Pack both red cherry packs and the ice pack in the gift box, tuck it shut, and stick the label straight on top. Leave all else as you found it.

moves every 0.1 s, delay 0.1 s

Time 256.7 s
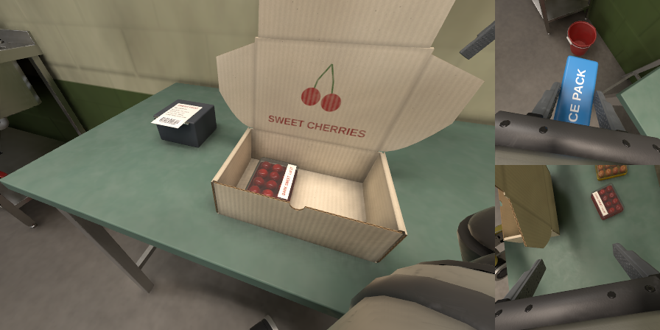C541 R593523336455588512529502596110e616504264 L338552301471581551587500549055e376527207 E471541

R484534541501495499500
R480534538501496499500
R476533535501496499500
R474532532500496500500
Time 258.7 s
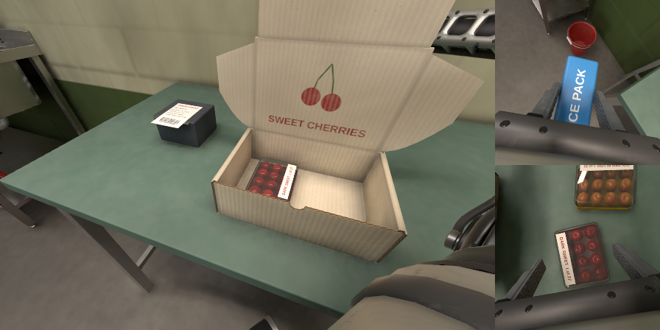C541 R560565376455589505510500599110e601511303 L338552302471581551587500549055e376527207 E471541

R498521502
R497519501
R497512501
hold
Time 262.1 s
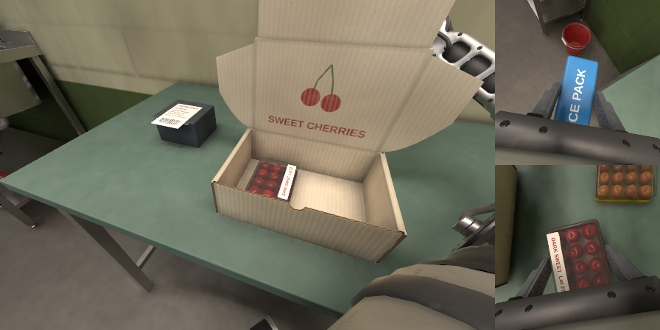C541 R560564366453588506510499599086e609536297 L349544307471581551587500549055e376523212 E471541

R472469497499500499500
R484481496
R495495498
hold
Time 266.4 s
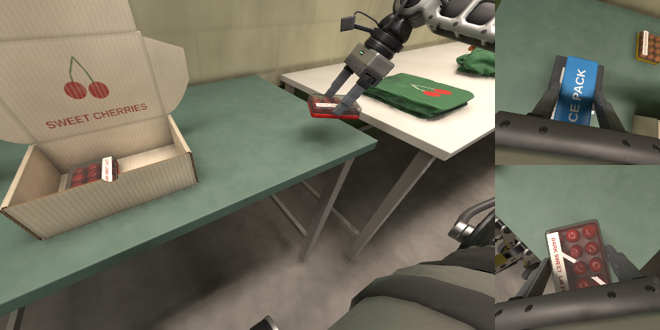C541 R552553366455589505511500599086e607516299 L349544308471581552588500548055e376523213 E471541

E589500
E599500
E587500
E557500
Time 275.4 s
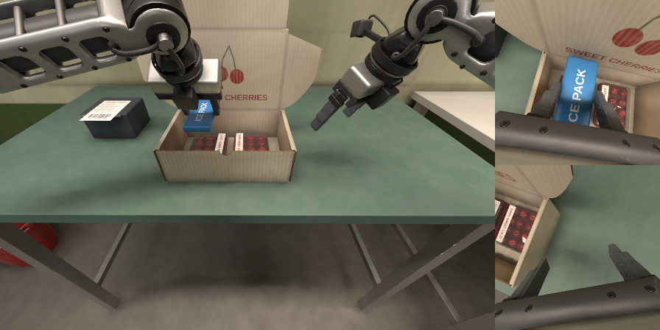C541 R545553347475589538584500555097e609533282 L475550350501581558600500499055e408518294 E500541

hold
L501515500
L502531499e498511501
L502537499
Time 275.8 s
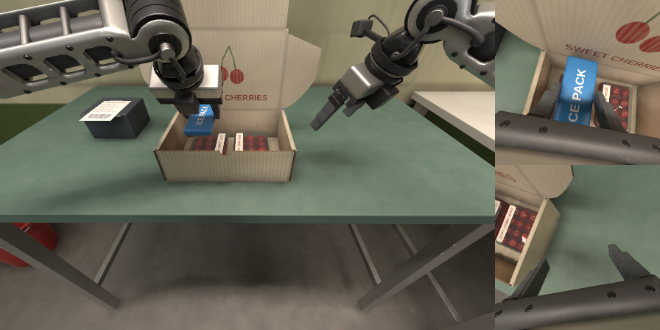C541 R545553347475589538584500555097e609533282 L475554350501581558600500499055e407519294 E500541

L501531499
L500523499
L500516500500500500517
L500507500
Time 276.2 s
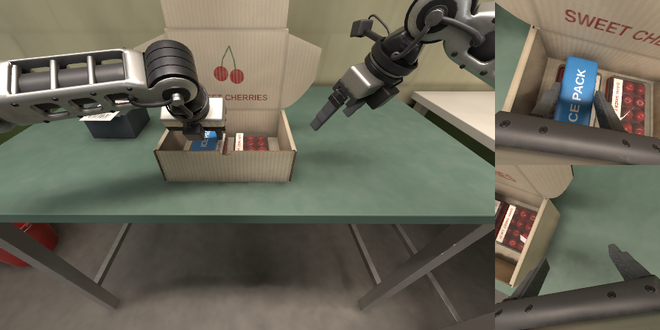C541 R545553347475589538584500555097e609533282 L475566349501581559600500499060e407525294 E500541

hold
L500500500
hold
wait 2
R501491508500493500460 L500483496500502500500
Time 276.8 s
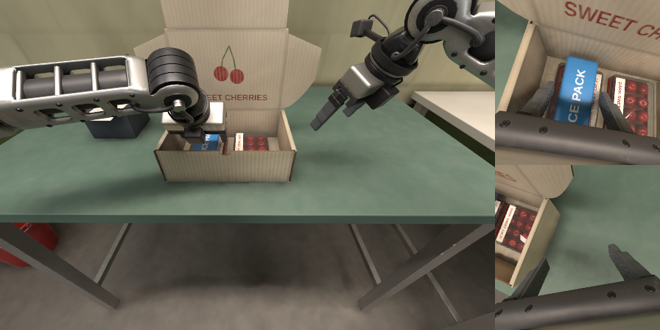C541 R545553347475589538584500555097e609533282 L475567350501581559600500499072e407526295 E500541

R501483515500486500460 L499466492500505500500
R501478518500484501460 L496457490500511500500
R501479519500484501476 L492457491499516501500
R501479519500484500500 L486458493499519501500
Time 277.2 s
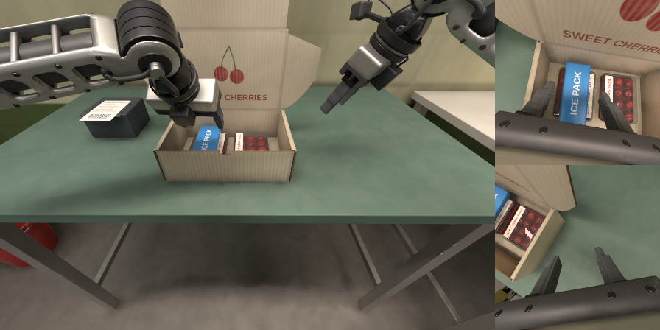C541 R546547352469589534574500567055e606531285 L475556347505581558600500491072e404521292 E500541

R501479519501484500500 L480461496499520500468
R501479518501484500500 L474466499499520500500
R502479518501484500500 L471470502499520501500
R502479518501484500500 L468475505498520501500
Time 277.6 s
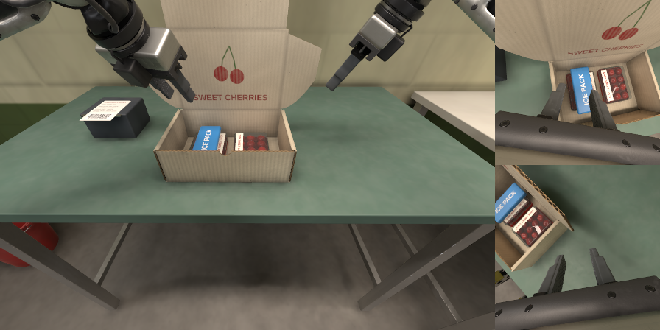C541 R546539360462589526556500583040e598526291 L467539345521582553593500463040e395518284 E500541

R502481517500485500500 L465480508498520501500e487499486
R501488511500491500500 L464485511498519502500
L465488514498519502500
L467493517498520503500
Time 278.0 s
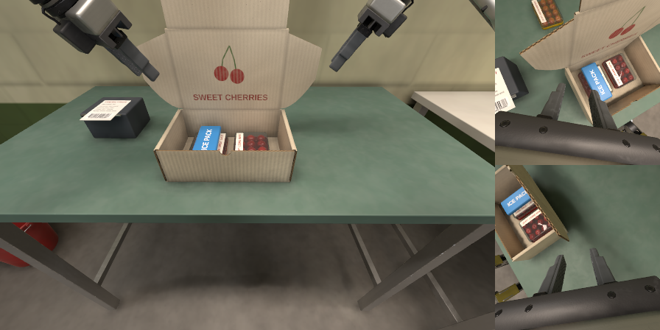C541 R547531366457589517538501592040e587518296 L451529349535584542577500436040e389518279 E500541

L468497521498520503500
L471499524498520504500
L474500526498519504500
L482501525498516504500
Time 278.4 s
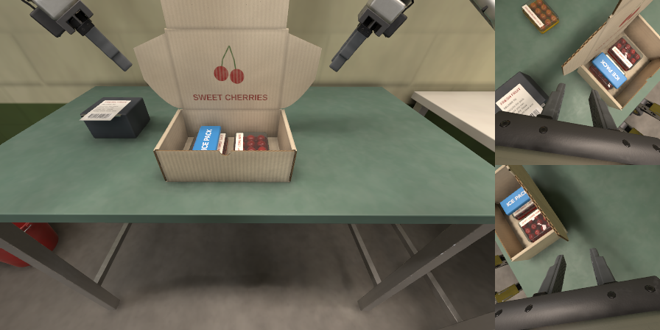C541 R547531366457589518538500592040e587518296 L439528356541586529558500418040e393517283 E500541

L489502524499514503500
L493502521499512503500
L496502513500507502500
hold
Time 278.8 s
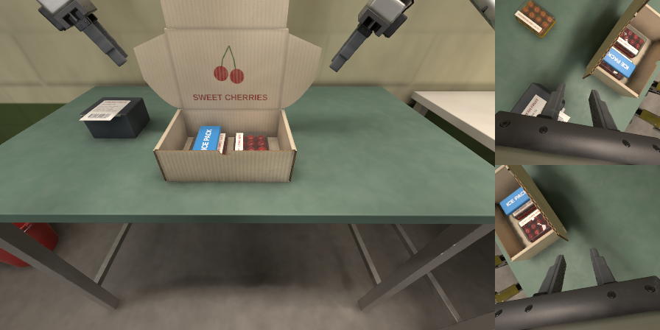C541 R547531366457589518539500592040e587518296 L433528366543589517539499408040e408512292 E500541

L498500501500500501500
hold
hold
R488503500 L512504500
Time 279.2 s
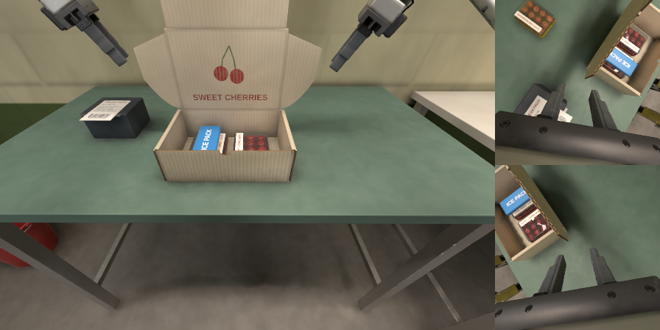C541 R547531366457589518539500592040e587518296 L433529367542589516536499407040e411511293 E500541

R476507500 L523508499
R471510501500499500500 L527509499
R476509501 L523507499
R486505500 L514504500
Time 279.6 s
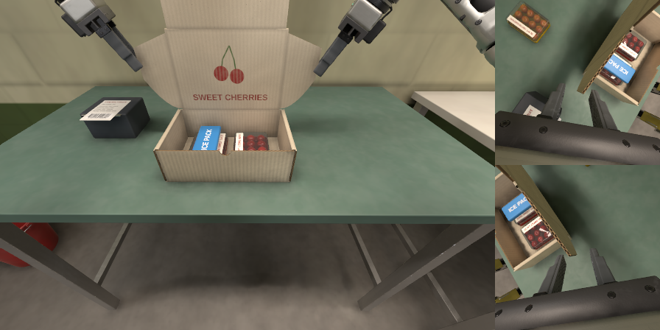C541 R539533367457589518538500592040e585520298 L440531367542589516537500407040e409513294 E500541

L505502500
hold
R500500500500500500476 L500500500500500500476
hold
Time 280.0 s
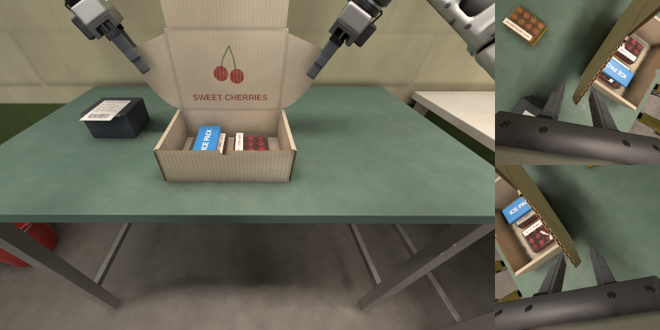C541 R536535367457588518538500593040e584521298 L444532367542589516537500407037e409514294 E500541

hold
hold
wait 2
R499500493500500500493 L500500494500500500493
R498500487500500500484 L501500488500500500484
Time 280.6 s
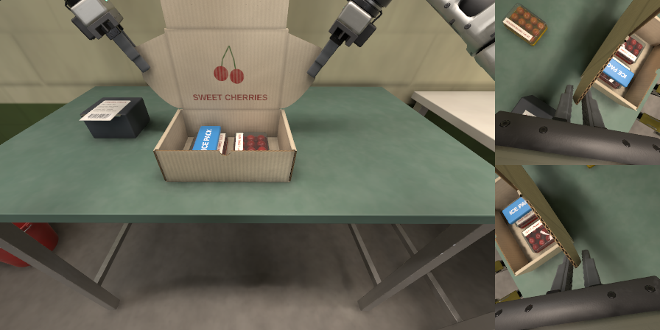C541 R536535367457589518538500593016e583521298 L444532367542589516537500407016e410514294 E500541

R498500484 L502500486
R499500485500502500500 L501500486500498500500
R497499486500508500500 L502500488500492500500
R495499489500514500500 L504500490500485500500
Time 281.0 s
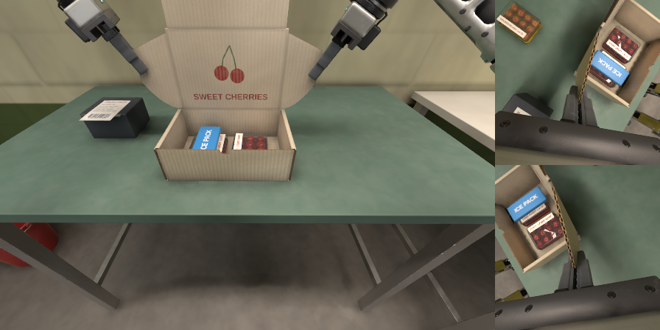C541 R535535361457588518539500592002e588523296 L445532362542589517537500407002e404516291 E500541

R493499491500518500500 L505500491500482500500
R493500491500518500500 L506500492500482500500
R492499491500518500500 L506500493499482500500
R492499492500518500500 L507500493499482500500
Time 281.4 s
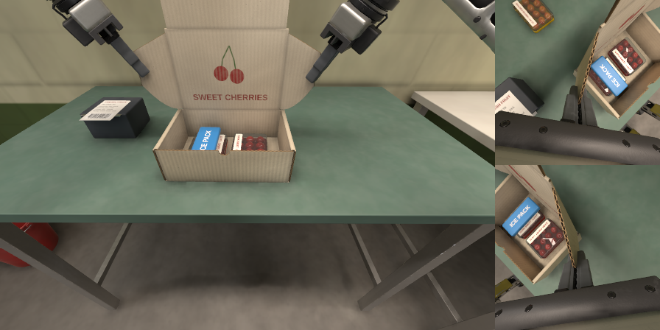C541 R533535356462588528559500581002e593524294 L446532358537589527558500419002e397518286 E500541

R491499493500518500500 L507500493500482500500
R491499493500518500500 L507500494500482500500
R490499494500518500500 L508500495500482500500
R490499495500518500500 L508500495500481500500
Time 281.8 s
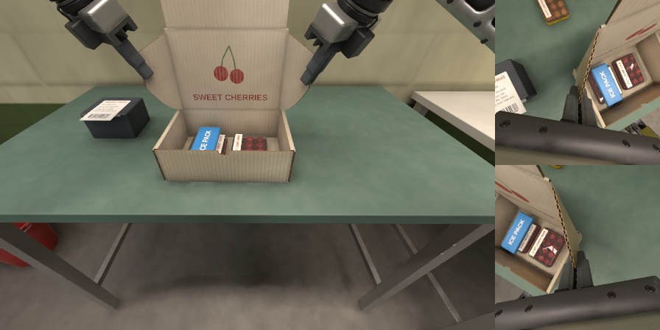C541 R529535353472588538581500559002e594523293 L449532355527589536580500440002e395517284 E500541

R490499495500518500500 L508500495500481500500e503490500
R490499495500518500500 L508500496500482500500
R489499496500518500500 L509500497500482500500
R489499497500518500500 L509500497500482500500
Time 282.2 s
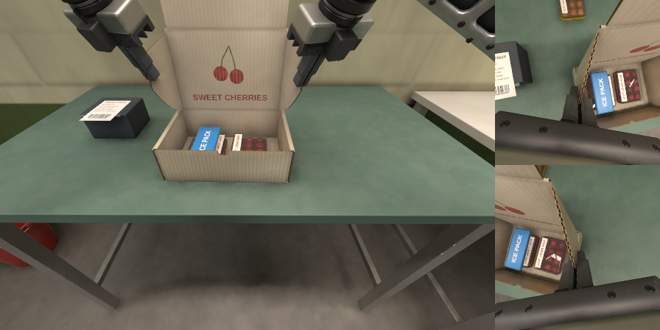C541 R526535351482588543592500538002e591520295 L452533353518589542592500460002e396514284 E500541

R489500497500518500500 L509500498500482500500
R489500497501518500500 L509500498500482500500
R489500497502517500500 L509501497502482500500
R490502496505516500500 L509502495504483499500
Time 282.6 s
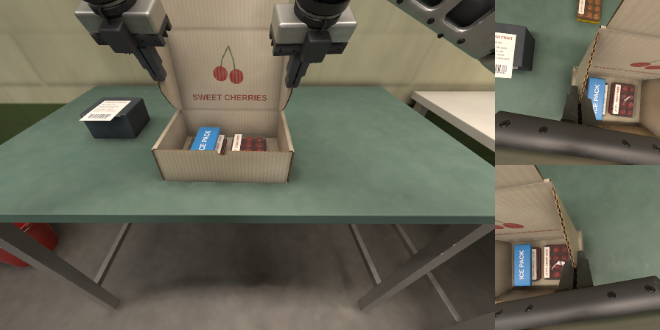C541 R521535350494588547599500512002e584517297 L456533352506589545599500486002e400511286 E500541

R492505492509514501500 L508505492509486499500
R493508490514511501500 L506508488514489499500
R497511489517505500500 L502510487517495499500
R500512489518500500500 L500512487517500500500
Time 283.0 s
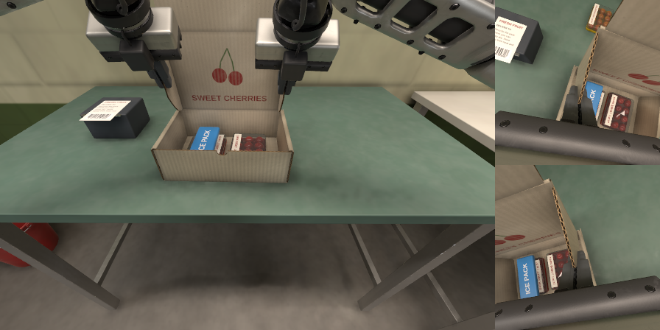C541 R518538346505580560599501490002e581517299 L459535348496580559600498509002e400510286 E500541

R501514489517498499500 L499513488517502501500
R501514490517498499500 L499514489517502501500
R501515491517498499500 L499514490517502501500
R501516492517498499500 L499515490517502502500
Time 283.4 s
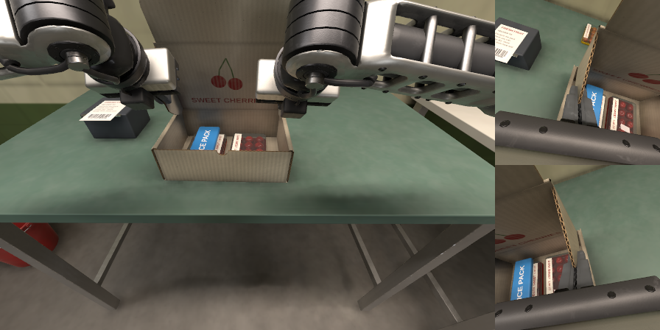C541 R518543342504561579600502493002e587521297 L459541343498562578600497506002e392516281 E500541

R501516493517498499500e506510499 L499515491517502502500
R501515494516498499500e503505499 L499514493516502502500
R501509496510499499500e503499499 L499508496510501501500
R500504498 Le500500499
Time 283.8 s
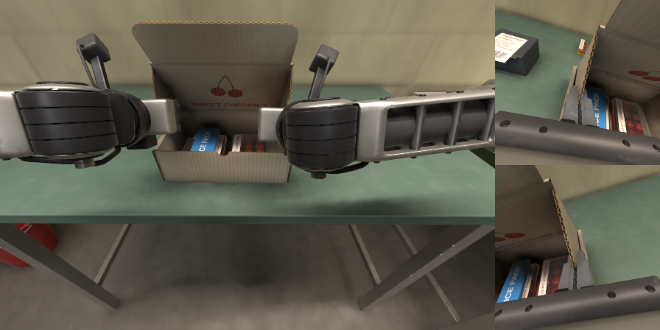C541 R519549340503542591600502496002e589525297 L459547340499543590600497502002e388523279 E500541

hold
hold
L500500501500499500526
hold
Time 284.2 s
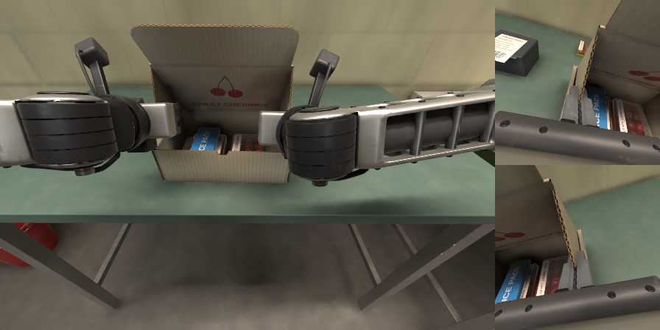C541 R519550339503540592600502496002e589524296 L459547339499541591600497502002e388523278 E500541

hold
hold
L500500498499501501500
L501497489494506501500
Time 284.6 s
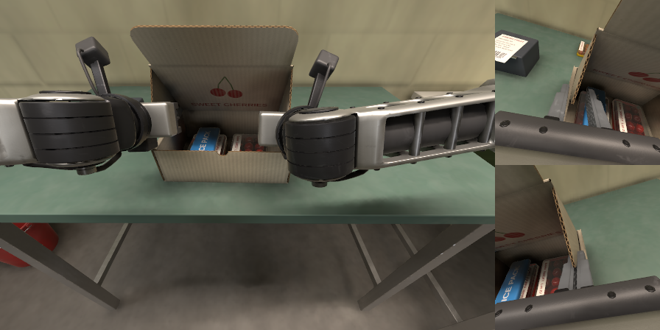C541 R519550339503539592600502496002e589524297 L459547340499541591600498502028e388523279 E500541

L503494479489511501500
L503491473488513504500
L503489472490514507500
L503486473491514510500
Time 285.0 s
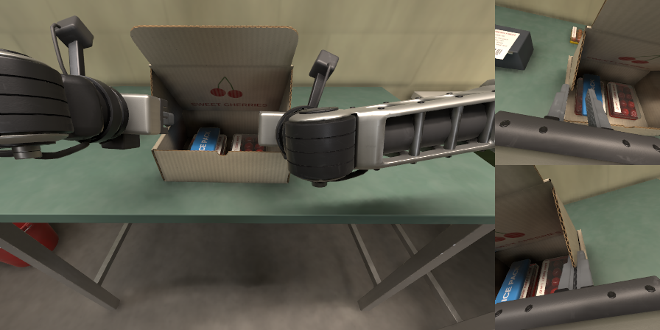C541 R519550339503539592600502496002e589524297 L460544331510553584599501487028e384520273 E500541

L505483474492513512500
L507479477493513512500
L508477480493513512500
L509474484493513513500
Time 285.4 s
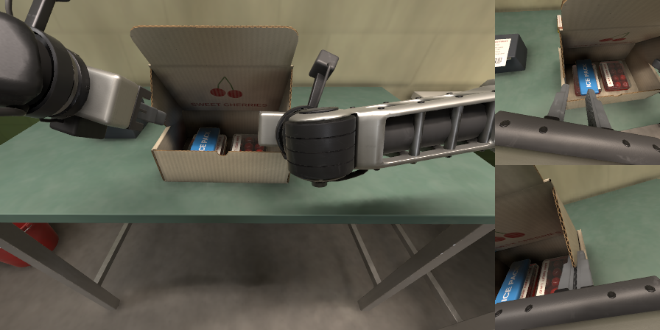C541 R519550339503539592600502496002e589524297 L462537321516563576594514469028e383514268 E500541

L511472487493513513530e513475505
L513469491493513513500
L514468495494514513500
L515468500494514512500
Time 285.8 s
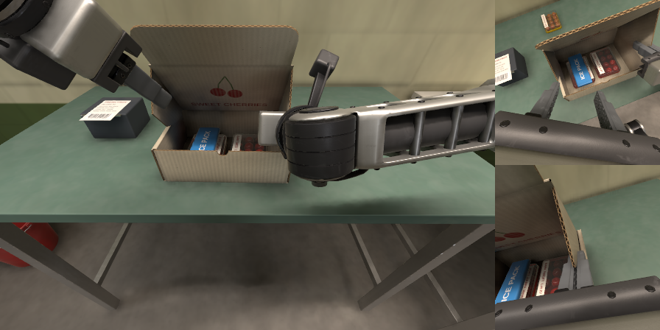C541 R519550339503539592600502496002e589524297 L466525315516573566583526450057e388504271 E500541

L516467504495514512500
L518466508495514512500
L519467511495514513500
L519468516495514513500
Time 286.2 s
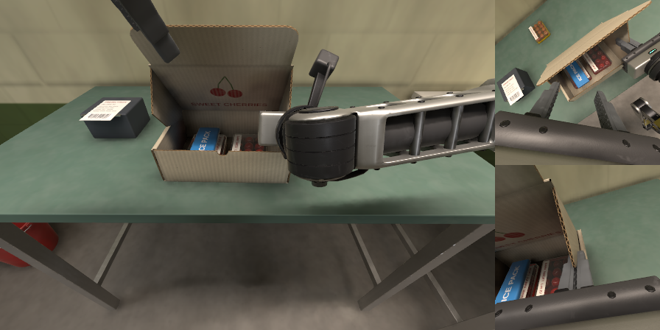C541 R519550339503539592600501496002e589524297 L473511316515581556565535432058e399495276 E500541

L520468520496514512500
L522471525496514511500e542477506
L523475530496515511500e545476503
L524482536496515511500
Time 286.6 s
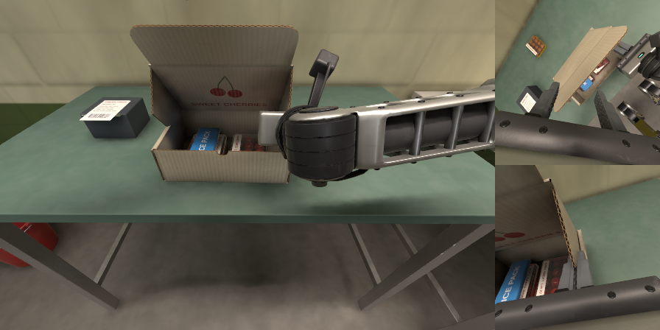C541 R519550339503539592600501496002e589524297 L482498324511588547542539418058e416486281 E500541

L523492540496515511500
L520512541496515511500
L515528536496515511500
L507537523497513509500
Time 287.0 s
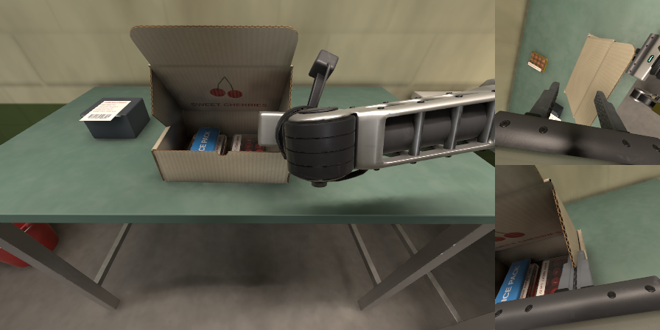C541 R519550339503539592600501496002e588524297 L492497342505592538513537408058e437483286 E500541

L502536508497510507500
L499530493498506504500
L500523483
L499521479
